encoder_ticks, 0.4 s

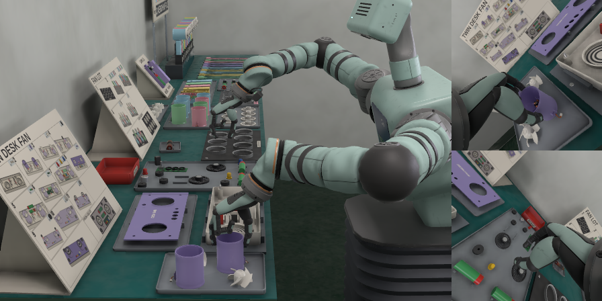R joints 85 94 -65 125 -131 75 -141, 522 -292 132, 0 0 -100, 100 0 0, 15, tips 13 20 104, 13 59 105, 5 37 62. L joints 73 91 -63 134 75 -76 95, 484 262 65, 0 0 -100, -100 1 0, 33, tips 13 -8 105, 13 -72 106, 5 -37 59. Torso joints 151. Base. Camera 440 1458 618, 4 -96 -29, -100 -4 -1
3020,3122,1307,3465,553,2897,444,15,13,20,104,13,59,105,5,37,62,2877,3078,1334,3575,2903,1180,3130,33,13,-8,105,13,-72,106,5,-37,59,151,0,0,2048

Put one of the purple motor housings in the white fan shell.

3019,3123,1307,3465,553,2896,444,15,13,20,104,13,59,105,5,37,62,2884,3081,1337,3576,2914,1176,3128,18,14,-19,104,14,-61,105,5,-37,55,151,0,0,2048
